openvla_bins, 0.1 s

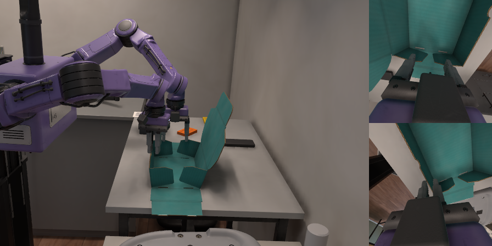R -102 87 1227, -5 94 33, 98 10 -15, 16. L -36 55 1400, -2 94 34, -100 -1 -2, 75. Base. Camera 603, 6 -94 -33

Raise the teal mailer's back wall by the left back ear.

133 133 113 127 151 136 50 128 128 128 128 128 128 208 128 128 128
